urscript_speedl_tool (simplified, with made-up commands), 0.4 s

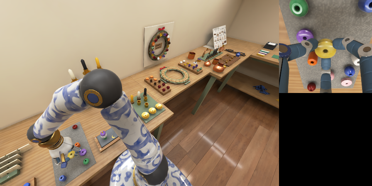R -356 620 187, -1 100 0, -99 -1 -12, 28, tips 0 -22 146, 19 10 145, -19 12 146. Base. Camera 682, 0 69 72, 100 0 0

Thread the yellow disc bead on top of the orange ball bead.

speedl(in_tool([-0.105, -0.182, -0.106, 0.00, 0.00, 0.00]), a=5)
rq_move(232)
set_thumb([0.000, 0.021, -0.015])
set_index([-0.022, -0.013, -0.024])
set_middle([0.021, -0.013, -0.024])
set_base([0.000, 0.000, 0.000])
